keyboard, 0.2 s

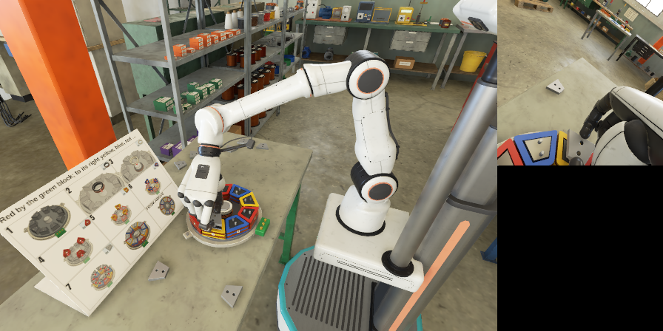R -101 592 551, 4 100 -3, -24 -2 -97, 19, tips 24 38 155, 25 93 156, 9 64 89, -14 61 80, -31 59 72. Base. Camera 660, 0 58 81, 100 0 0

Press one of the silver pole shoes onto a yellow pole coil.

> d1 f2 x15
